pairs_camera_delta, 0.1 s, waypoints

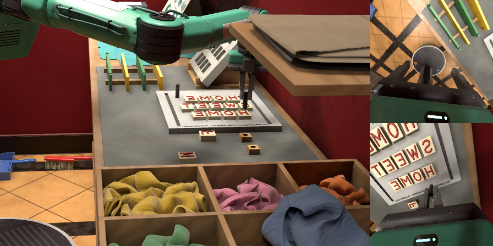R 169 -79 1667, -4 93 36, 100 6 -4, 11. L -371 -398 1938, -4 93 36, 73 28 -62, 110. Base. Camera 636, 4 -93 -37

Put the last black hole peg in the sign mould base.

R: position x=+3 y=-32 z=+83 rotation rx=+1.0 ry=-15.9 rz=-6.5 grip=-11 | L: position x=-1 y=+0 z=+0 | base forward=+0 left=+0 turn_left=+0.0
